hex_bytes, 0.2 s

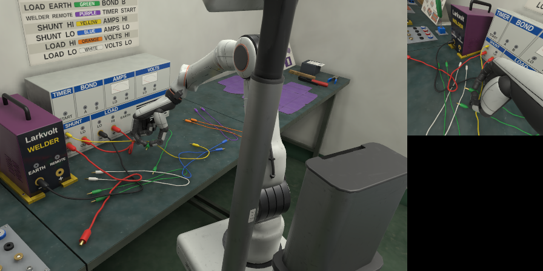R -158 624 1013, -1 95 -32, -99 3 13, 0, tips 23 49 155, 27 74 158, 9 63 93, -14 60 83, -31 58 76. Base. Camera 717, 4 49 87, 100 -8 0

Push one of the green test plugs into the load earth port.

99466263C7D98479A4FFA8018107F48077F57F48018007F37F37FF7E7800800800800800800
